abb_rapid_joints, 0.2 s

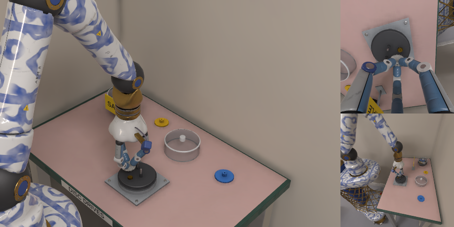R joints -15 24 -15 125 12 33 -138, 425 10 68, -1 1 -100, -63 78 1, 7, tips 0 -12 146, 11 6 146, -9 5 146. Torso joints 521. Base. Camera -305 -636 939, 65 47 -59, 60 -80 3
MoveAbsJ [-14.6,24.0,-15.2,125.2,12.0,32.6,-138.4], vmax, fine, tool0;
g_MoveTo 6.7;
Set_thumb [0.0,-11.8,146.2];
Set_index [10.5,5.5,146.4];
Set_middle [-9.2,4.8,146.2];
Set_torso [521.3];
Set_base [0.0,0.0,0.0];

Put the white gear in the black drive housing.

MoveAbsJ [-14.1,24.9,-14.7,125.4,12.5,31.4,-138.9], vmax, fine, tool0;
g_MoveTo 0.0;
Set_thumb [0.0,-6.4,144.3];
Set_index [3.5,1.9,142.5];
Set_middle [-3.7,1.1,142.9];
Set_base [0.1,0.2,0.0];
